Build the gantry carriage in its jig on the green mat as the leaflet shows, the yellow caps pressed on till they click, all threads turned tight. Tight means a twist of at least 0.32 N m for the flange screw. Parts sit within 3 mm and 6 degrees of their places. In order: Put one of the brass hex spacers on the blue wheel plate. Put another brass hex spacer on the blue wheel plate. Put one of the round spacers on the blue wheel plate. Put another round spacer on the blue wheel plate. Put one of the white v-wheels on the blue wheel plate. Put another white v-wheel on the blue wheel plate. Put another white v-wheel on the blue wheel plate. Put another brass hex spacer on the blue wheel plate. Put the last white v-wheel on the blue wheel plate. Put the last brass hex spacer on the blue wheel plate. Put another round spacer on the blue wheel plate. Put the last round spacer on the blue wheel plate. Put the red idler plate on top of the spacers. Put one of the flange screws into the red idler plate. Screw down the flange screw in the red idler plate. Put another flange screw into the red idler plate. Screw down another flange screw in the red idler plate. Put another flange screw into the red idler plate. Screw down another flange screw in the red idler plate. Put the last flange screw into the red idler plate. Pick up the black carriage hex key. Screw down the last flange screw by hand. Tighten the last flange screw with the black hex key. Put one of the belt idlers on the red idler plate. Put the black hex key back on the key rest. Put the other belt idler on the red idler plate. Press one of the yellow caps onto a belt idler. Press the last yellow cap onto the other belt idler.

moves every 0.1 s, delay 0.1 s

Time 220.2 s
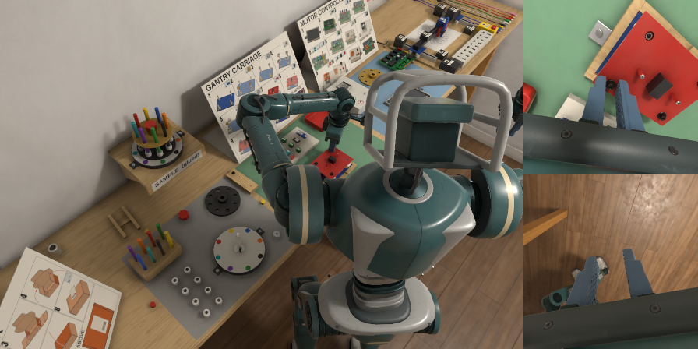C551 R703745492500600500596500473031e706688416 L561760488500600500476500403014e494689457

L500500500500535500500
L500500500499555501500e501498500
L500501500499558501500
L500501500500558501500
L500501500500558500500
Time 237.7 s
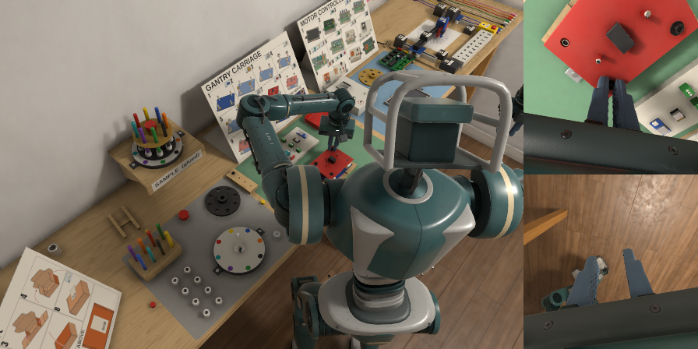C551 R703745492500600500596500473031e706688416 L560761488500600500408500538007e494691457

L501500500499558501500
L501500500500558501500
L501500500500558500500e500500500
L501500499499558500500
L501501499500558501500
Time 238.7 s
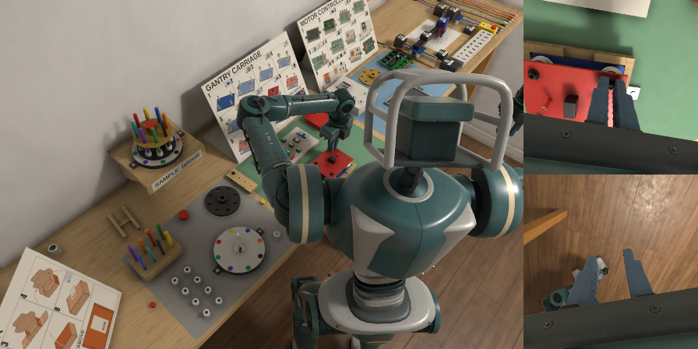C551 R703745492500600500596500473031e706687416 L560761488499600500580500560007e494691457

L501500499499558501500
L501500499499558501500
L501500499499558501500e500500501
L501500499499558500500
L500500499499553500500
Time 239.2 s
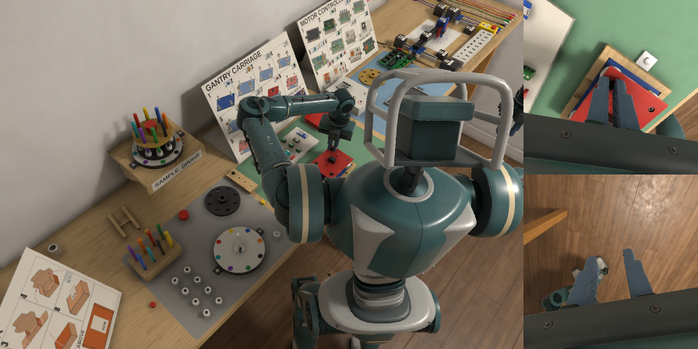C551 R703746492500600500596500473031e706687416 L560761488500600500584500445007e494691457

L500500499500533500500e500499501
L500500499500512500500
hold
hold
L501500499500476500510
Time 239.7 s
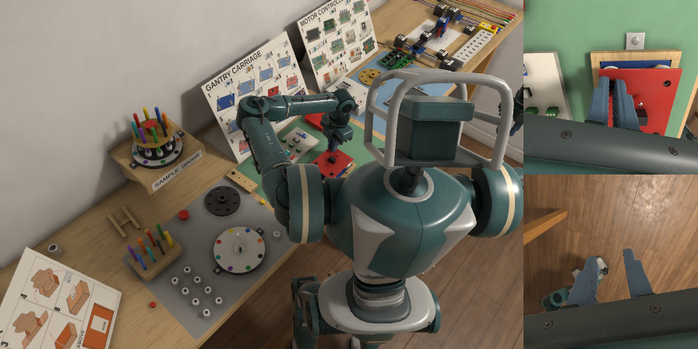C551 R703745492500600500596500473031e706687416 L560761488500600500555500416007e494691457

L500500499500453500507e501500501
L500500500500446499500
L500500501501446499500e499500500
L500500501500446499500
L500500500500446499500e500498501
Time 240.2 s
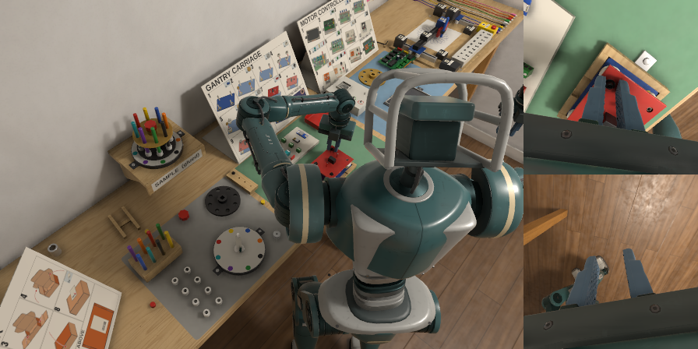C551 R703746492500600500596500473031e706687416 L561761488500600500599500488014e494691457

L499500500500445500500
L500500500500446500500
L500500500501446500500e500499501
L500500500501446500500
L500500500500446499500e500499501
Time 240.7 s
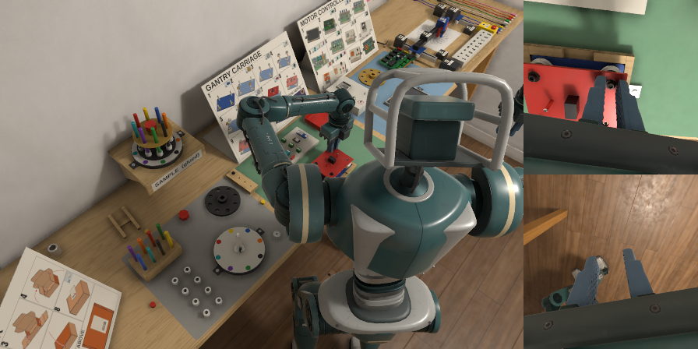C551 R703745492500600500596500473031e706687416 L560761488500600500569500573014e494691457

L500500500500446499500
L500500500501445499500e499499500
L500500500501445499500
Re500501500 L500500500500446499500e501498500
L500500500500446499500
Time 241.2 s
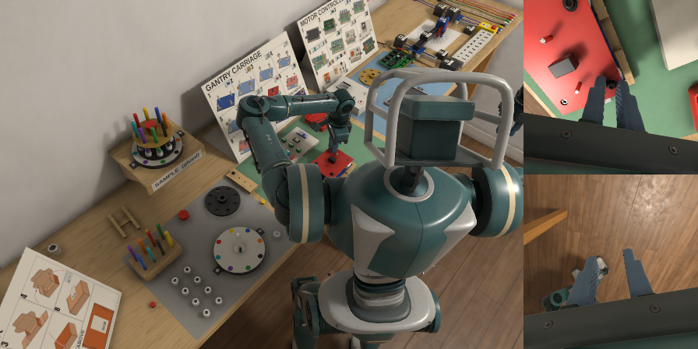C551 R703745492500600500596500473031e706687416 L561761488500600500472500596014e494691457

L500500500500446500500
L500500500500446500500e501499500
L500500500500446499500
L500500500501453499486
L500500500500492500500e501497500
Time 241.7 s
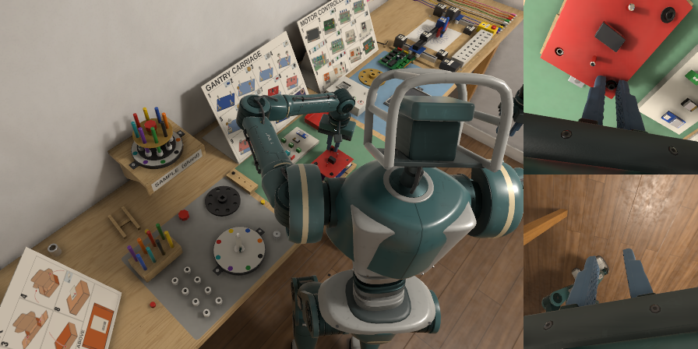C551 R703745492500600500596500473031e706687416 L561761488500600500401500516014e494691457

L500500500500533500500
L501500500500551500500
L501500500499554501500
L501500500499554501500e501499500
L501500500500555501500
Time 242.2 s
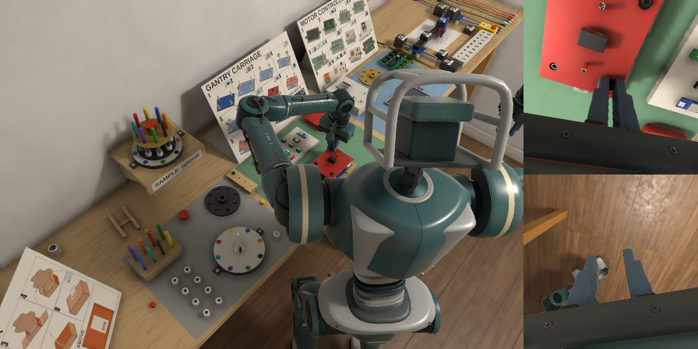C551 R703745492500600500596500473031e706687416 L560761488500600500433500574007e494690457

L501500500500555500500
L501500499499554500500
L501500499500554501500e500499500
L501500499500554501500
L501500499499555501500
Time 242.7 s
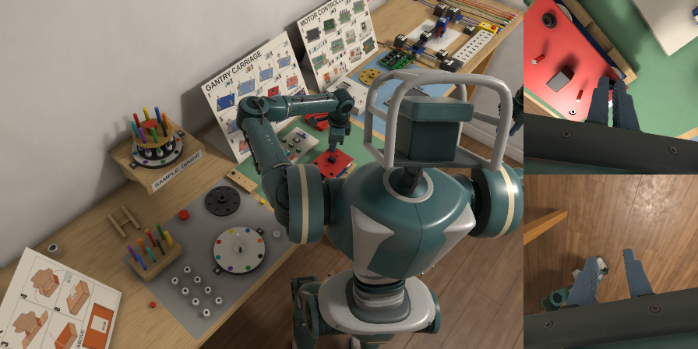C551 R703745492500600500596500473031e706687416 L560761488500600500530500595007e494691457

L501500499499554501500e501500501
L501500499499554500500
L501500499499555500500
L501500499499555501500e500499501
L501500499499554501500
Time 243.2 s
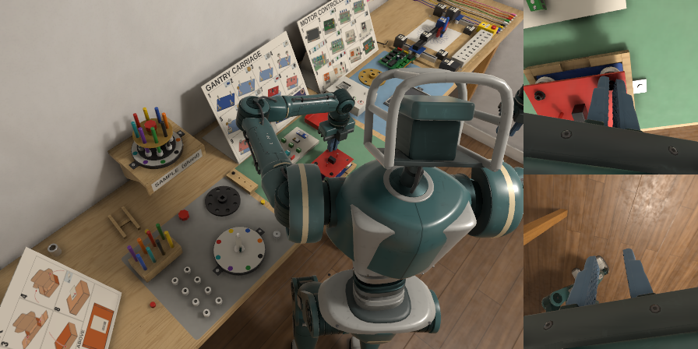C551 R703745492500600500596500473031e706687416 L560761488500600500595500532007e494691457

L501500499499554501500
L501500499499554500500e500500501
L501500499499554500500
L500500499500550501500
L500500499500531500500
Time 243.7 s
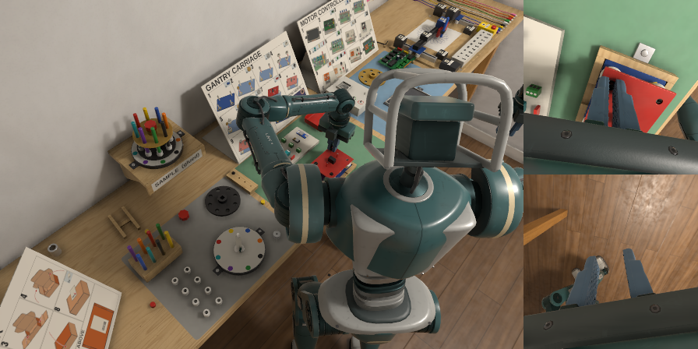C551 R703745492500600500596500473031e706687416 L560761488500600500570500428007e494691457

L500500499499511500500
hold
L500500499500500500500
hold
L501500500500500500510
L501500500500500500508
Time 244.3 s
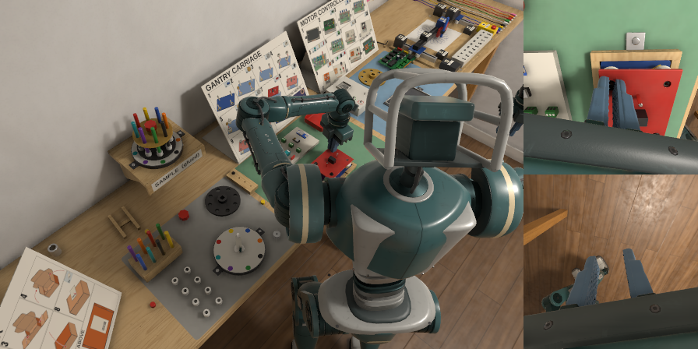C551 R703745492500600500596500473031e706687416 L560761488500600500555500416007e494692457

L500500500
hold
L499497500
Re500501500 L500485500500499500500e499489500
L497473499500496500500
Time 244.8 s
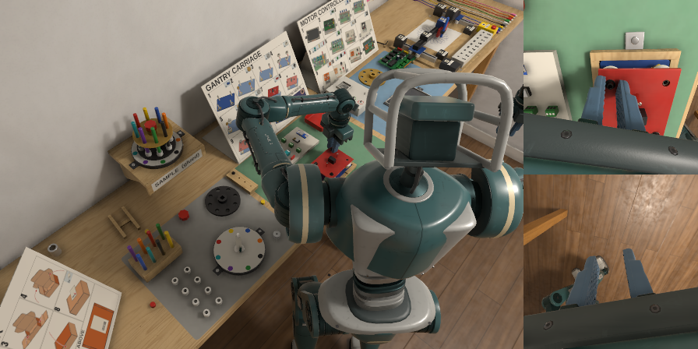C551 R703745492500600500596500473031e706687416 L561758488500600500555500417015e494690457

L478477491500484500503
L457489484500472500500
L447496480500467499500e451495474
L445499479500467500500e451496469
L446500479500467500500e454497465
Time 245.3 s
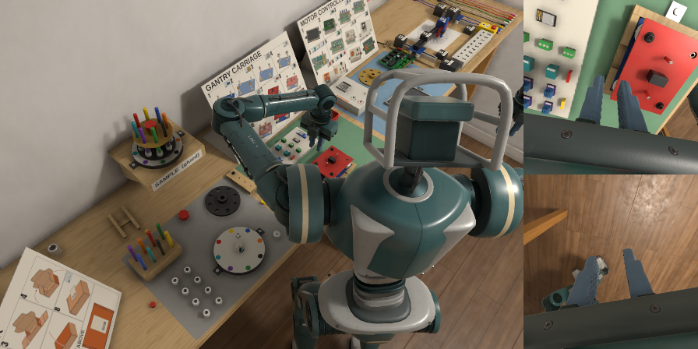C551 R703745492500600500596500473031e706688416 L539752479500600500588500452018e473685445

L445500479500466500500
L444500479499466500500
L445500478499467500500
L446500478500467500500
L445501479500467500500
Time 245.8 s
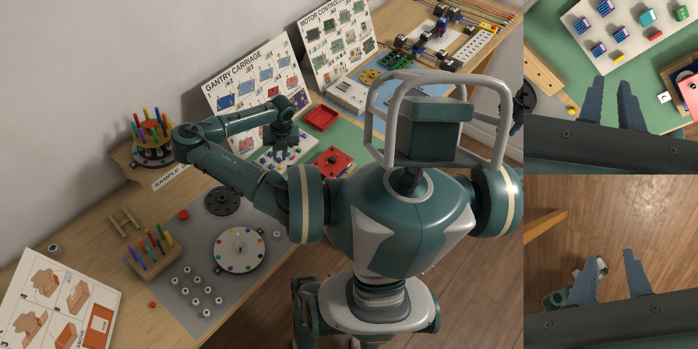C551 R703745492500600500596500473031e706688416 L511752468500600500600500509018e454686426

L445503479500466500500
L450508480499467501500
L465519486499472501500
L481526493500479500500
L492518498500489500500
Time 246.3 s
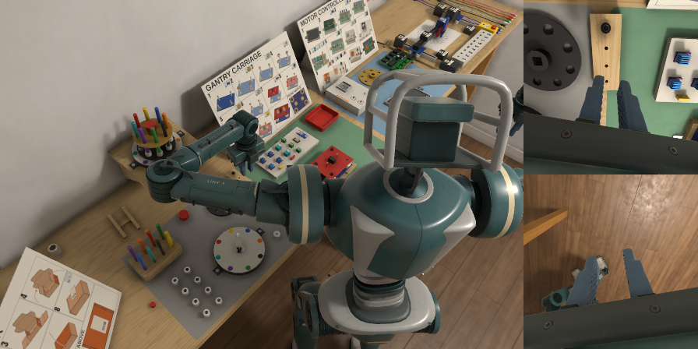C551 R703745492500600500596500473031e706688416 L487759458500600500575500566018e443691398

L498506499
L500501500
hold
L500500501500498500500
L499500502500486500500
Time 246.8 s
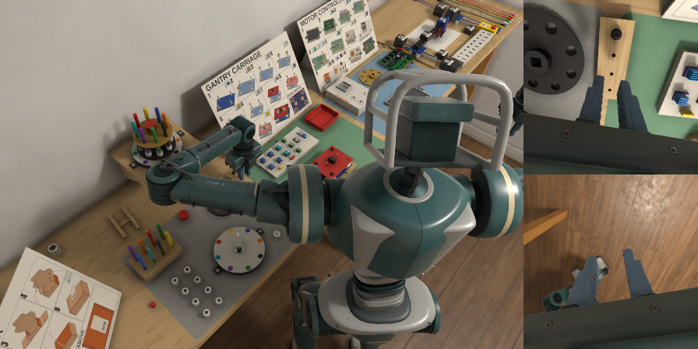C551 R703745492500600500596500473031e706688416 L486761458500600500573500569018e443692398

L497501503501473500500
L495502504501462500500e499498501
L495502504500455500500e499498502
L495502505500452500500e499499502
L494502505501451500500e499500501
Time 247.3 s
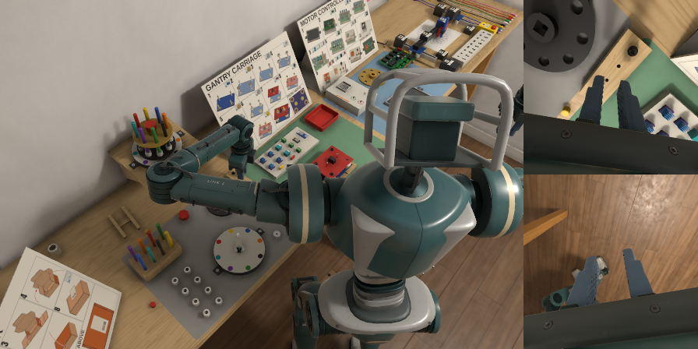C551 R703746492500600500596500473031e706688416 L483762460500600500508500600018e443691399

L494502505501451500500e500500501
L494502504500451499500e499500502
L495502505500452499500e500500502
L495502505501452500500e500500502
L495502505501451500500e500500502
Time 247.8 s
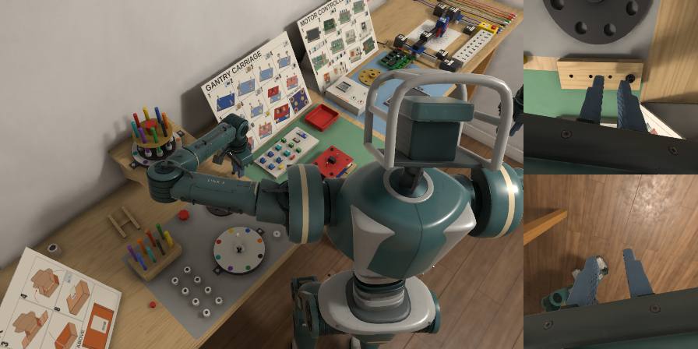C551 R703745492500600500596500473031e706688416 L480763462500600500425500566018e443691400

L495502505501451500500
L494502505500452500500
L494502505500452500500
L495502505501452500500
L495504504501454500500
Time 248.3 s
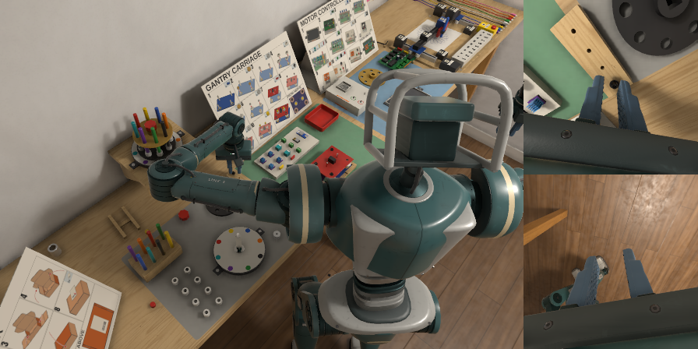C551 R703745492500600500596500473031e706688416 L477764465500600500402500479018e444692401

L496507503501466499500
L498510502500481500500
L499507500500492500500
L500502500500498500482
hold
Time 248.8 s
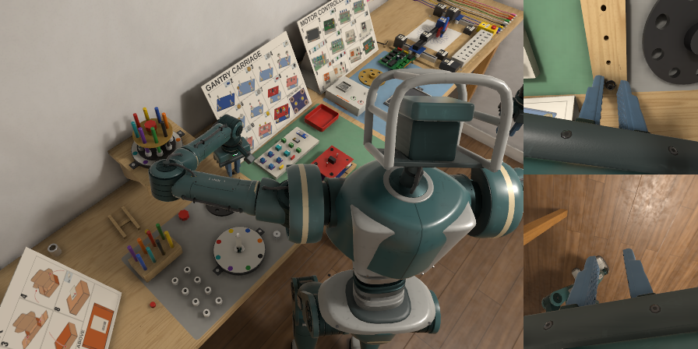C551 R703745492500600500596500473031e706688416 L476767466500600500416500446018e444693402

L500500500500500500500
hold
hold
hold
hold
hold
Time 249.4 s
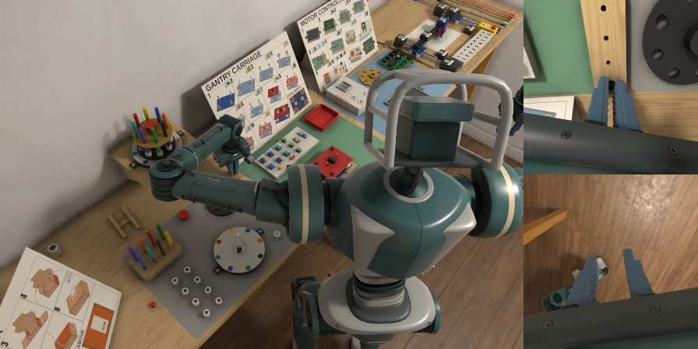C551 R703745492500600500596500473031e706688416 L476767466500600500416500446007e444693402

L500498500
L500488500
L500475501500498500500
Re499500500 L503465504500490500500e500490499
L508460508500480500500
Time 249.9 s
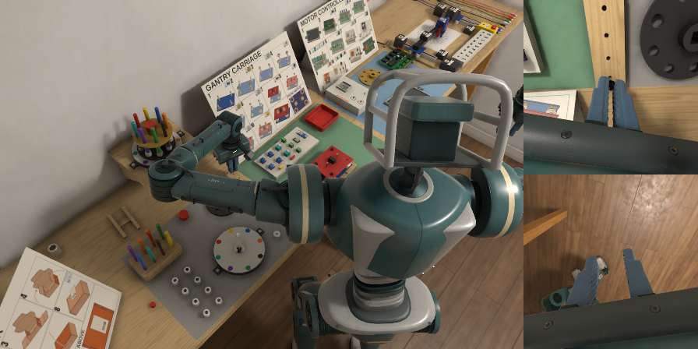C551 R703745492500600500596500473031e706688416 L476762466500600500416500445007e444692401

L517464520500471500500
L526473531500466500500
L533481538501464500500
L535487540501464500500
L534489540501464500500e526488544
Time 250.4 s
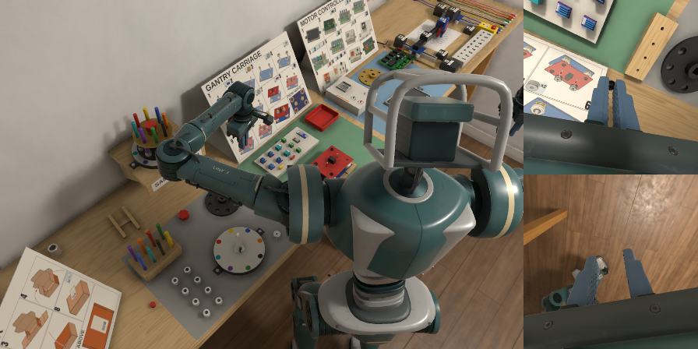C551 R703745492500600500596500473031e706688416 L489744482500600500463500407007e451686421

L534489540501464499500
L532489538501466499500
L529491534501469500500
L523492526501476500500
L515494517501484500500
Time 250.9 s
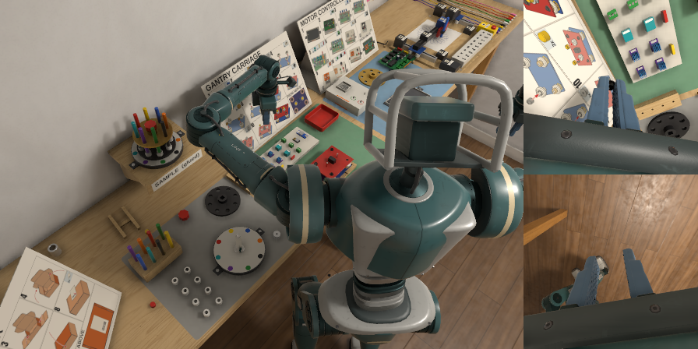C551 R703745492500600500596500473031e706688416 L506738502500600499526499403007e467681440

L507497509501492500500
hold
hold
hold
hold
hold
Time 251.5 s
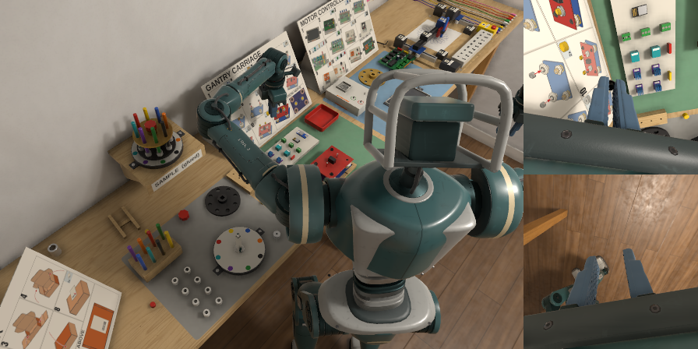C551 R703745492500600500596500473031e706688416 L509737505500600500536500407007e469681442

B500499501
B500497503
B500495505
B501493506
B501491508
B501490510
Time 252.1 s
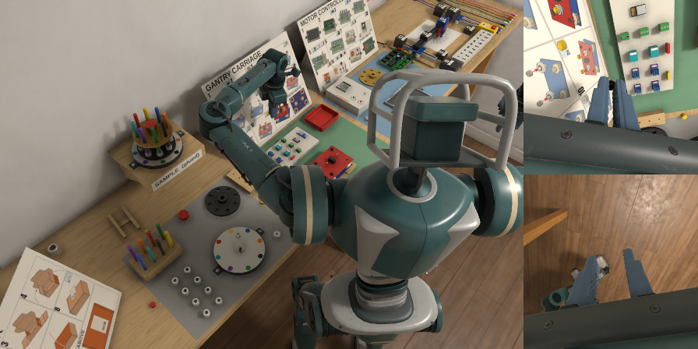C551 R704745494500600500597500475031e707688418 L509737505500600500537500407007e471681441

B502488512
B502486513
B502484515
B502482517
B502480519
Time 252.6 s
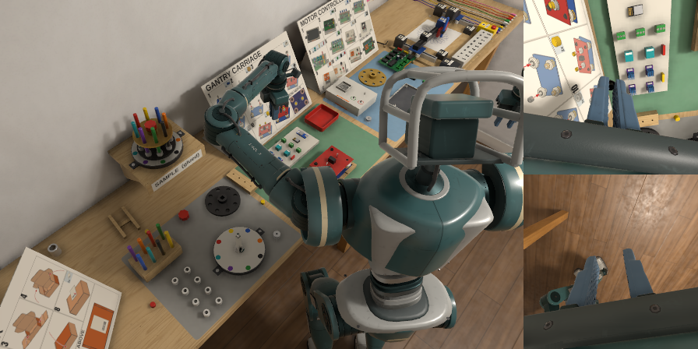C551 R705745503500600500598500480031e713688428 L510737502500600500542500409007e476681436

B502479520
B503477521
B503476523
B503474525
B504473526
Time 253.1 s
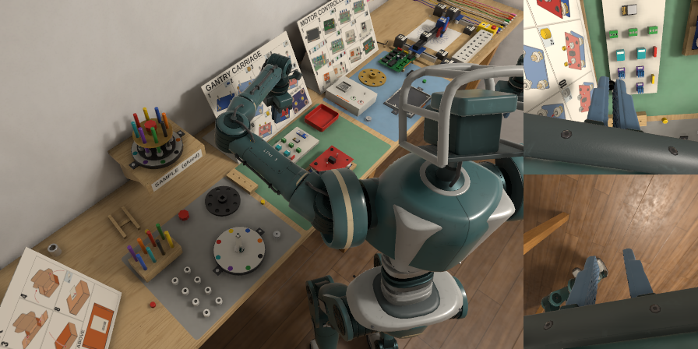C551 R706745516500600500599500489031e721688442 L512737498500600500550500413007e484681429

B504471527
B504470528
B504469530
B504468531
B504467532
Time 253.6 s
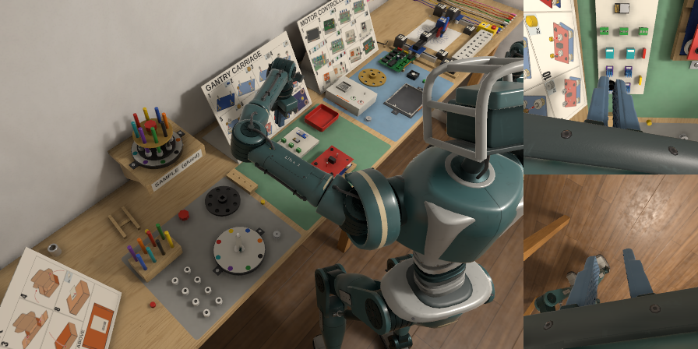C551 R706745533500600500600500500031e729688461 L515737493500600500560500420007e495681421

B505466533
B505464534
B505464534
B505463535
B505463536
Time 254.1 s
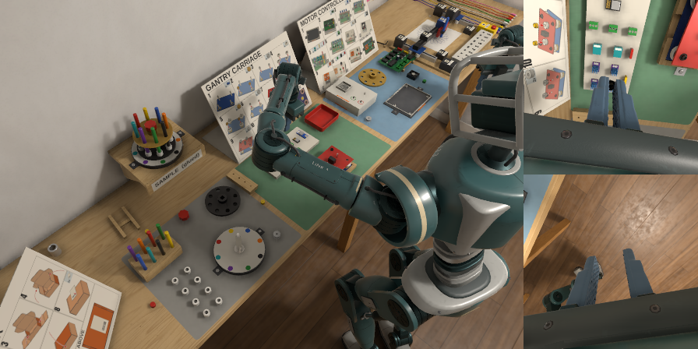C551 R704745550500600500599500512031e734688479 L519737489500600500569500427007e506681416

B505462536
B505461536
B505461537
B505461538
B506461538
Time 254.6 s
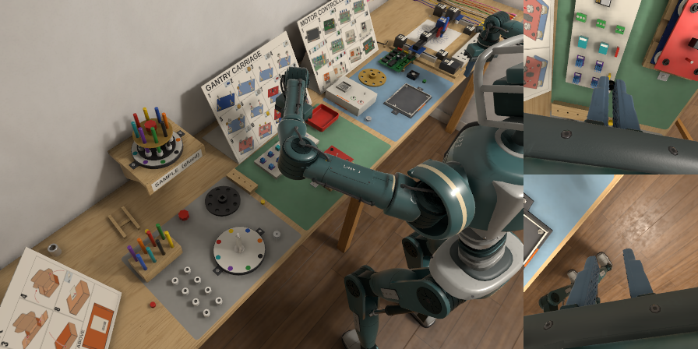C551 R698745573500600500596500528031e739688510 L525737483500600500579500439007e525681408

B506460538
B505460537
B505461537
B506461538
B506461538
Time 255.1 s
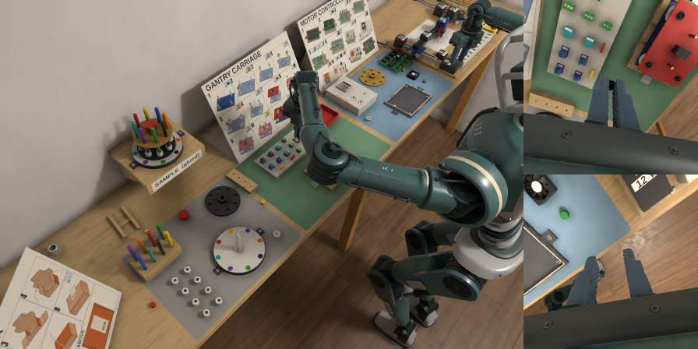C551 R689745593500600500591500541031e739688537 L531737479500600500587500451007e542681405

B505461537
B505462536
B505463535
B505463535
B505464535
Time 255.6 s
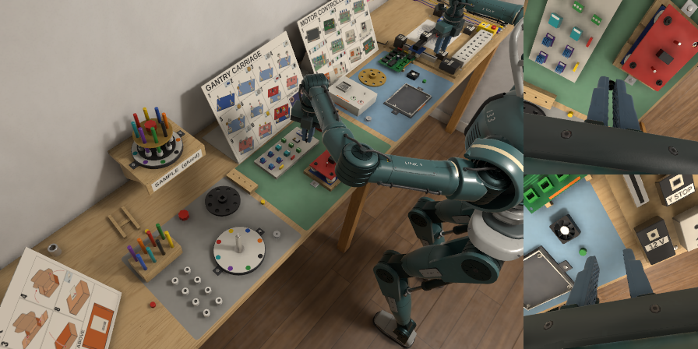C551 R679745610500600500585500553031e736688558 L537737476500600500593500463007e555681404

B505465534
B504465533
B504466532
B504468531
B504469530
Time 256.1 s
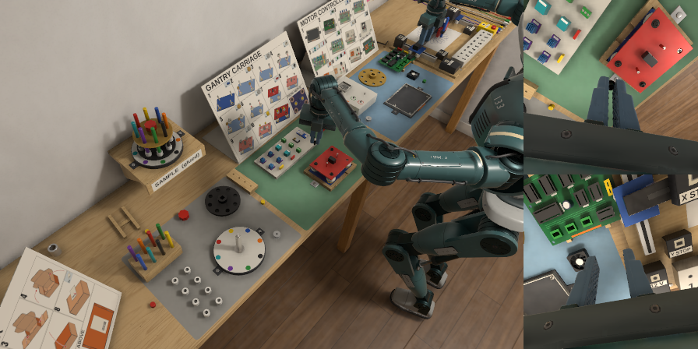C551 R666745626500600500577500564031e729688585 L544737474500600500597500476007e574681405

B504470528
B504471527
B504473526
B503474525
B503475523
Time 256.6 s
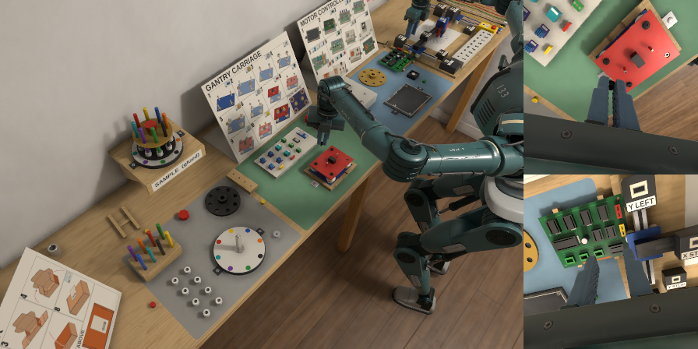C551 R654745637500600500570500572031e721688603 L549737473500600500599500487007e586681408

B503477522
B503479520
B502480519
B502482517
B502484515
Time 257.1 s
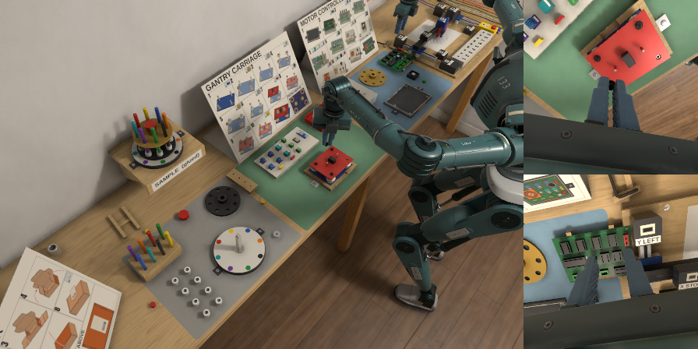C551 R645745644500600500564500577031e715688616 L553737473500600500600500494007e595681411

B502486514
B501488512
B501489510
B501491508
B501493507
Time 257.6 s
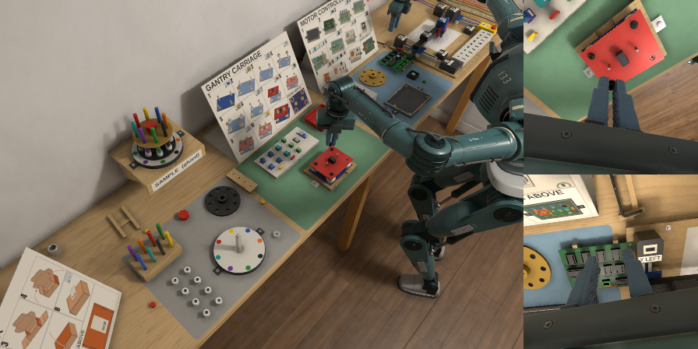C551 R640745648500600500560500580031e710688623 L555737473500600500600500499007e600681412

B500495505
B500497503
hold
hold
hold
